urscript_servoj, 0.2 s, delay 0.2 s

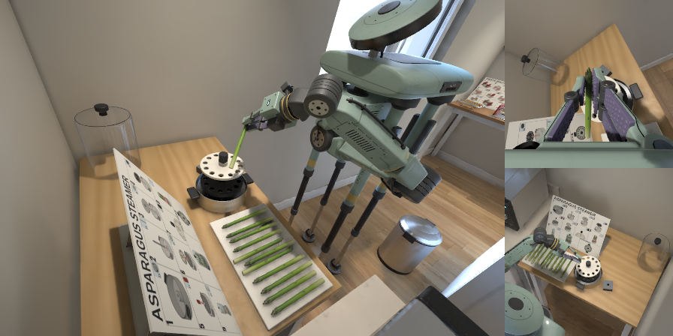R joints -86 97 54 112 -144 -75 -103, 606 12 1136, 23 -78 -59, -81 18 -56, 10. Torso joints 605. Base. Camera 925 543 1423, -45 -67 -59, -87 47 12
servoj([-1.4936, 1.6936, 0.9347, 1.9584, -2.5160, -1.3084, -1.7975])
rq_move(234)
set_torso([0.605])
set_base([0.000, 0.000, 0.0000])

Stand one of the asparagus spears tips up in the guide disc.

servoj([-1.3501, 1.5390, 0.8733, 1.9400, -2.5326, -1.0841, -2.2787])
rq_move(239)
set_torso([0.602])
